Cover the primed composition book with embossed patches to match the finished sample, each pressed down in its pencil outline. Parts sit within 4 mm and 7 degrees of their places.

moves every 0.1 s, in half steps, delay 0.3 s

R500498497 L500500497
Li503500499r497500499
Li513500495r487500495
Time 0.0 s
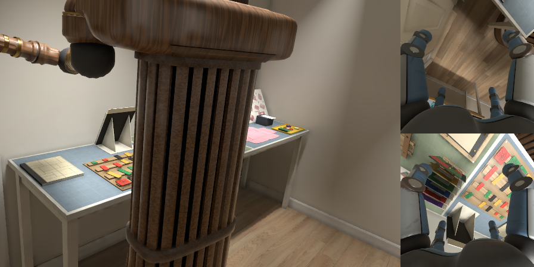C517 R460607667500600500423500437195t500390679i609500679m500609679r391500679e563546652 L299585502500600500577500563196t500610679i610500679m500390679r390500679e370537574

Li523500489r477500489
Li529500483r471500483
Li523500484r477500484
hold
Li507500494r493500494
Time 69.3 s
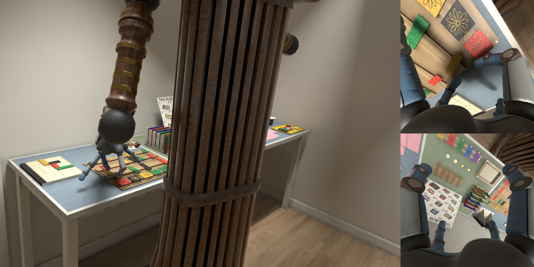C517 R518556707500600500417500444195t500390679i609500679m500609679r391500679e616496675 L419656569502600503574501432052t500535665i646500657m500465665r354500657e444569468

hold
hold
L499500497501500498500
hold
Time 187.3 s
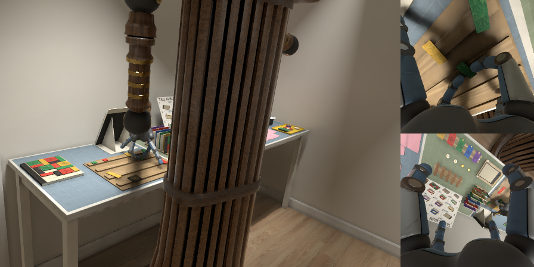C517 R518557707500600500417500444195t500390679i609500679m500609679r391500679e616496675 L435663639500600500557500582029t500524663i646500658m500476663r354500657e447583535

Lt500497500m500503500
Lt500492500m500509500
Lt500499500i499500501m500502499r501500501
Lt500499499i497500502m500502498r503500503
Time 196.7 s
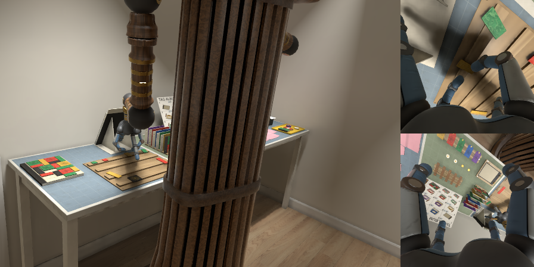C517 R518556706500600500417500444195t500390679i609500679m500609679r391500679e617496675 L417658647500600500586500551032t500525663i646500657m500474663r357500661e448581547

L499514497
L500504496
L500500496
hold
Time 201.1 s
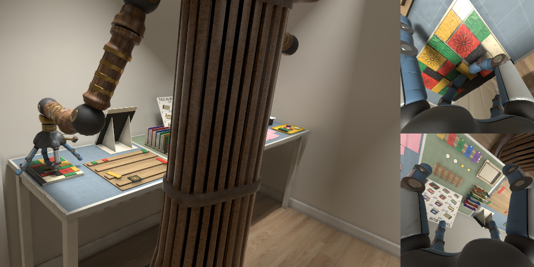C517 R518556707500600500417500444195t500390679i609500679m500609679r391500679e617496675 L344660575501600500574500433018t500518663i639500664m500481663r363500665e413575498

L502508497
L500518496500502500500
L499516497
L498510499m500501500r496500497
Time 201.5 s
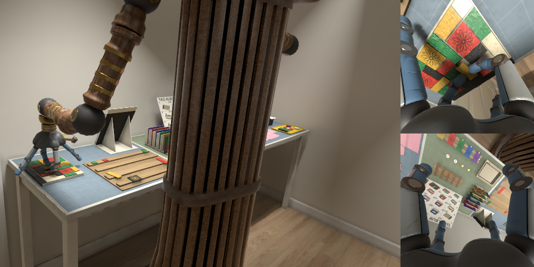C517 R518556707500600500417500444195t500390679i609500679m500609679r391500679e617496675 L344660575500600500574500433018t500518663i639500664m500481663r363500665e413575498

L501504498t500499500r498500499
Lt500501500m500499500r499500500
Lt500502500r501500501
Lt500503500m500497500
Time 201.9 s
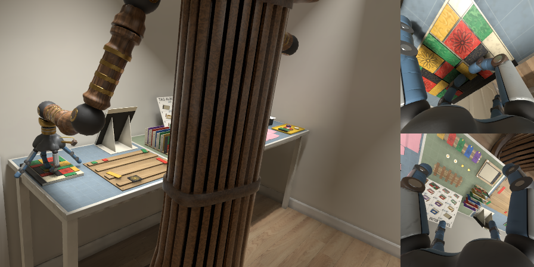C517 R518556707500600500417500444195t500390679i609500679m500609679r391500679e617496675 L343663575500600500574500432018t500518663i639500664m500481663r362500665e413575499

Lt500504500i503500497r497500498
Li505500496m500498500r494500495
Li506500495r494500494
hold
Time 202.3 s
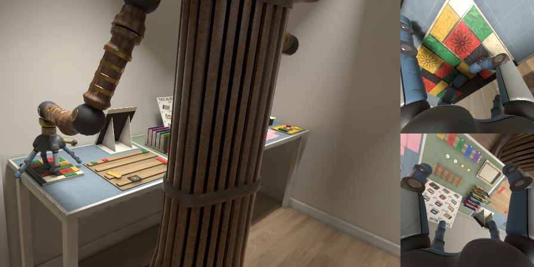C517 R518556707500600500417500444195t500390679i609500679m500609679r391500679e617496675 L344663575500600500574500432022t500520663i639500664m500479663r363500665e413575499

Li502500498r495500496
Lr497500497
Li501500499r494500495
hold
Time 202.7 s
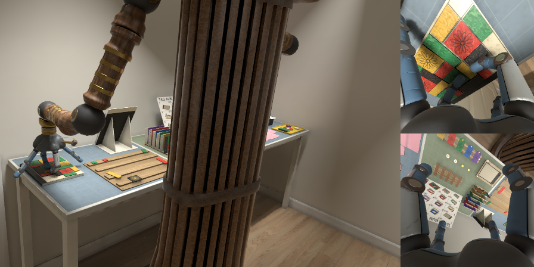C517 R518556707500600500417500444195t500390679i609500679m500609679r391500679e617496675 L344663575500600500574500432026t500523663i645500659m500478663r360500663e413575499

Lt500497500m500503500
L501496498t500495500m500505500r497500497
L501492498t500495500m500505500
Lt500494500m500505500
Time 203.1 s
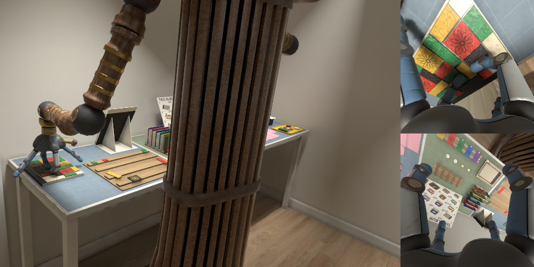C517 R518556707500600500417500444195t500390679i609500679m500609679r391500679e617496675 L344663575500600500574500432025t500523663i646500658m500478663r356500659e413575499

Lt500494500m500505500
L499504497t500495500m500505500
L499510497t500499499i499500501m500502499r498500498
L501512498t500499500i501500500m500502500r497500497
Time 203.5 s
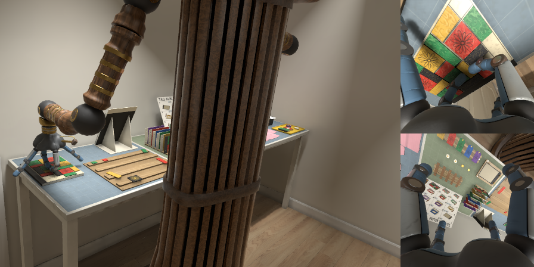C517 R518556707500600500417500444195t500390679i609500679m500609679r391500679e617496675 L344662575500600500574500432013t500516663i646500658m500483663r357500660e413575498

L501510498t500499500m500502500r495500496
Lt500500501m501500500r496500496
Li498500501m501500500r498500498
Lt500500501i499500501r501500501
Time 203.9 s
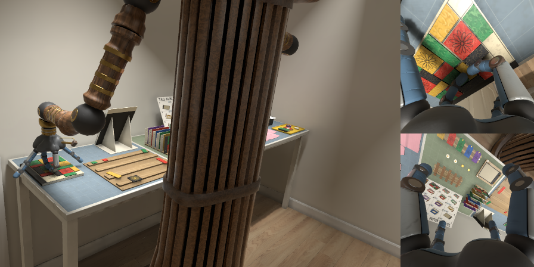C517 R518556707500600500417500444195t500390679i609500679m500609679r391500679e617496675 L344664575500600500574500432006t500512662i646500657m500487662r358500661e413575499

Li499500501m500500501r503500503
hold
Lt500501501r501500501
L503504499
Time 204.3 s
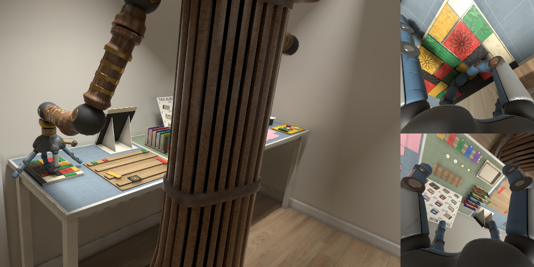C517 R518556707500600500417500444195t500390679i609500679m500609679r391500679e617496675 L344664575500600500574500432003t500511662i642500661m500489661r355500658e413575499

L514492508t500504501i501500499m500496501r499500499
L531478523t500510502i502500498m500491502r498500498
L559470545499498502500t500512501m500488501r497500497
L583470564496494502500i503500497r496500496
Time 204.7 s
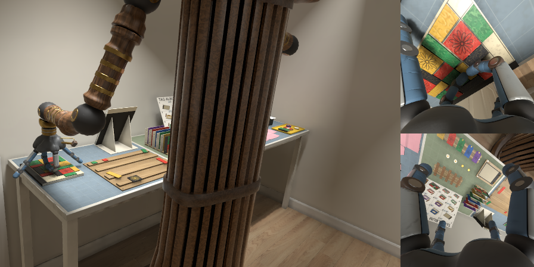C517 R518556707500600500417500444195t500390679i609500679m500609679r391500679e617496675 L344664575500600500574500433003t500511662i643500660m500489662r357500660e413575499

L597476575496490502500t500505500i504500496m500494500e533516538
L603482578496488502500e533514543
L604486579496488502500r495500496e536516552
L602488580496486502500e543516561
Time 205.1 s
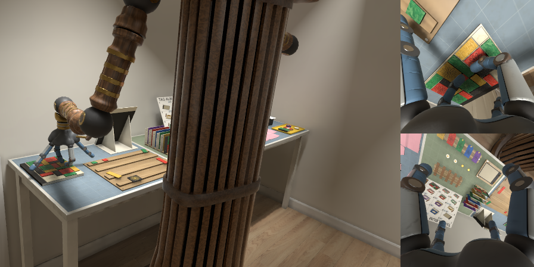C517 R518556707500600500417500444195t500390679i609500679m500609679r391500679e617496675 L358658587499600499576500435026t500523663i643500660m500478663r357500660e419578502

L603492578495484501500r497500497e548516568
L604494579496484500500e553514574
L603496581497486501500
L601498580496488502500
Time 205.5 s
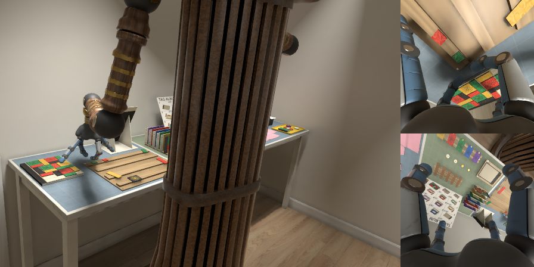C517 R518556707500600500417500444195t500390679i609500679m500609679r391500679e617496675 L381655605496600496582501443029t500524663i643500660m500476663r354500657e427581511

L599500576496492502500
L593502570497496501500
L570508554499498502500
L547512535
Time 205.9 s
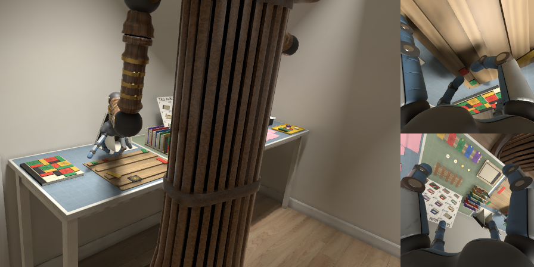C517 R518556707500600500417500444195t500390679i609500679m500609679r391500679e617496675 L404655623496600492588500452029t500524663i643500660m500476663r354500657e439583528

L521508515500500500500
hold
hold
hold
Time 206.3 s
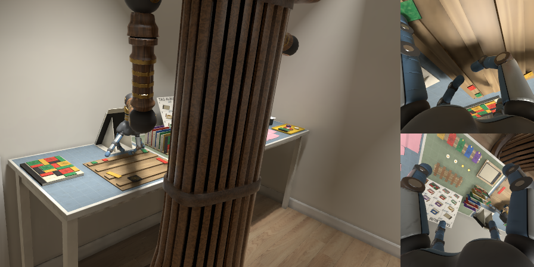C517 R518557707500600500417500444195t500390679i609500679m500609679r391500679e616496675 L418657634495599490589500454029t500524663i643500660m500476663r354500657e451582540

L502506501
L502514504
L502516501
L499514497
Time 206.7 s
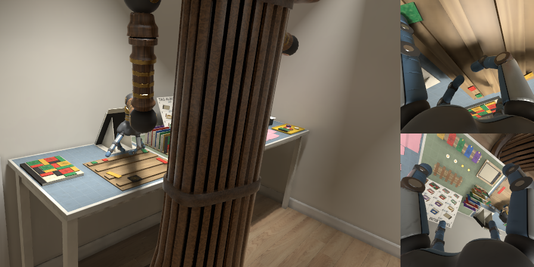C517 R518556707500600500417500444195t500390679i609500679m500609679r391500679e616496675 L418657634495599490589500454029t500524663i643500660m500476663r354500657e451582541

L497506493
L493500491i506500495
L488500486
L485500482i503500497
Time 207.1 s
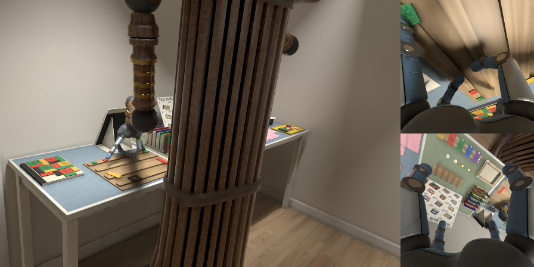C517 R518557707500600500417500444195t500390679i609500679m500609679r391500679e616496675 L418660635495599490589500454029t500524663i643500660m500476663r354500657e452582542

L481498477i499500500
L479498473
L475500471
L475500471
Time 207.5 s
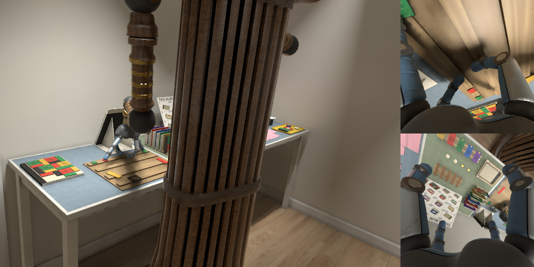C517 R518556707500600500417500444195t500390679i609500679m500609679r391500679e616496675 L415661632495599491589500454029t500524663i647500656m500476663r354500657e450582539

L472500469
L475500468i500500501
L474498470
L476498474i500500501
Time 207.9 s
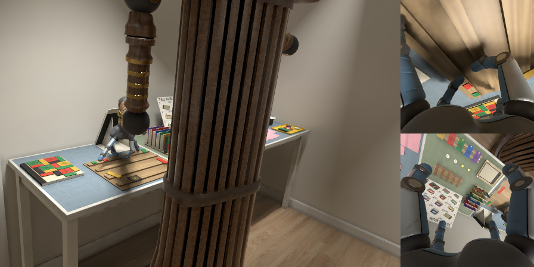C517 R518556707500600500417500444195t500390679i609500679m500609679r391500679e616496675 L410661626495599491589500454029t500524663i645500657m500476663r354500657e445583534

L479500476
L485500479e482498487
L489498484i501500499
L493498491
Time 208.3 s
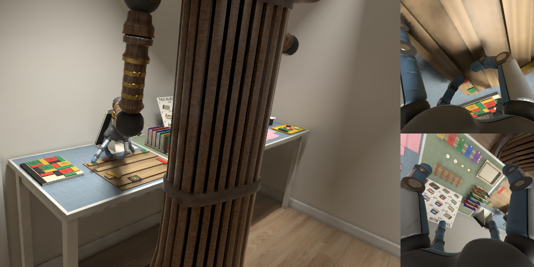C517 R518556707500600500417500444195t500390679i609500679m500609679r391500679e617496675 L405661621495599491589500454029t500524663i646500658m500476663r354500657e441583528

L495494492
L499486495
L499478497
L499474497
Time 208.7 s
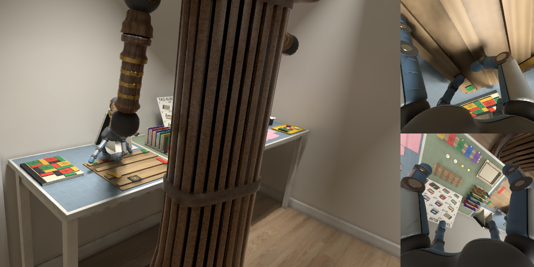C517 R518556707500600500417500444195t500390679i609500679m500609679r391500679e617496675 L402660618495599491589500454029t500524663i644500659m500476663r354500657e437583525

L501482498
hold
L499498497
hold
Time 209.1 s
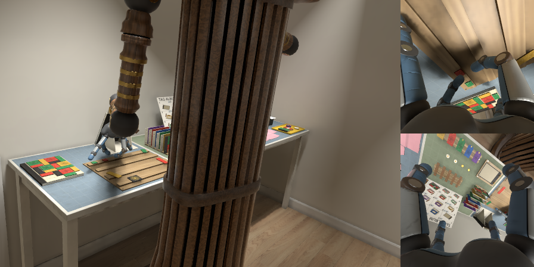C517 R518556707500600500417500444195t500390679i609500679m500609679r391500679e617496675 L402656618495599491589500454029t500524663i644500659m500476663r354500657e437583525

hold
hold
L515502514
L534504532
L556508555
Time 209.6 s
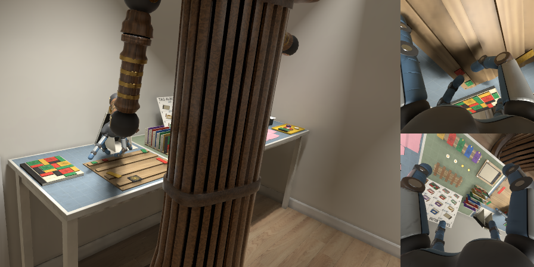C517 R518556707500600500417500444195t500390679i609500679m500609679r391500679e617496675 L402655618495599490589500454029t500524663i644500659m500476663r354500657e437583525

L568512566
L559514557
L540516538
L516516516
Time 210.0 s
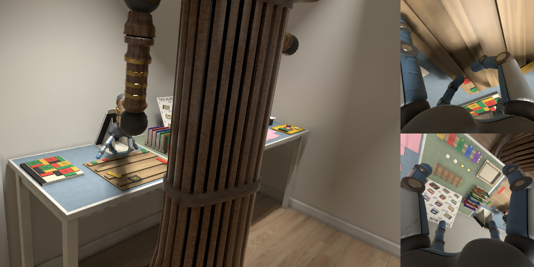C517 R518556707500600500417500444195t500390679i609500679m500609679r391500679e617496675 L411657627496599490589499454029t500524663i644500659m500476663r354500657e444583532

L502512501
L498506496
L500502496
Li499500501
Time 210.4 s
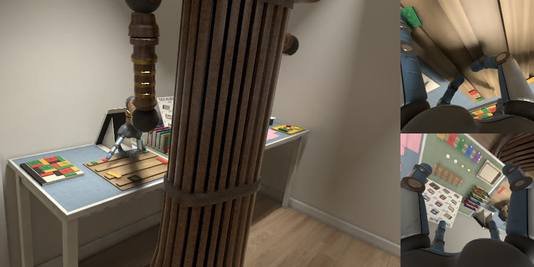C517 R518557707500600500417500444195t500390679i609500679m500609679r391500679e616496675 L418661635495599490589500454029t500524663i645500659m500476663r354500657e453582542

hold
hold
L497500493
L491500488
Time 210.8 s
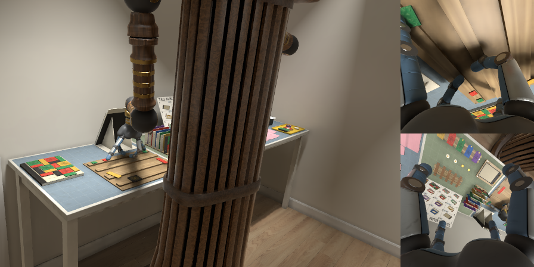C517 R518556707500600500417500444195t500390679i609500679m500609679r391500679e616496675 L418661635495600491589500454029t500524663i645500658m500476663r354500657e452582541

L485500482
L481500477i499499500
L477500472
L474500470i498499501
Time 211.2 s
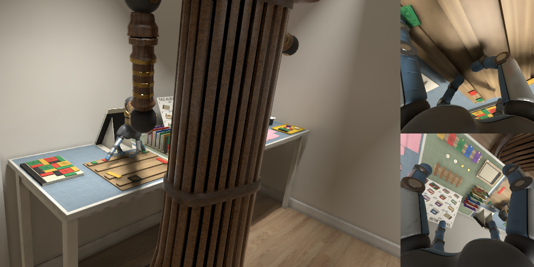C517 R518557707500600500417500444195t500390679i609500679m500609679r391500679e616496675 L417661633495600491589500454029t500524663i646500658m500476663r354500657e451582540

L471500466i496500502
L469502465i496500502
L471502466i504500494
L471502466i506500493
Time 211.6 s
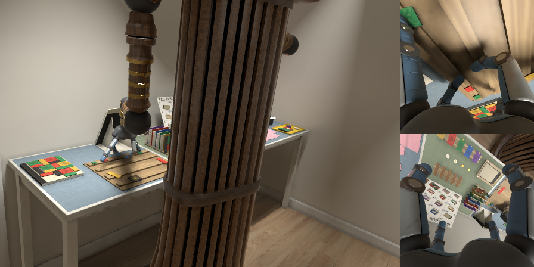C517 R518556707500600500417500444195t500390679i609500679m500609679r391500679e616496675 L412661628496600492589500454029t500524663i643500660m500476663r354500657e447583535

L474502470i506500492
L479502476i506500492
L485500482i506500492e490500494
L491498488i501500496
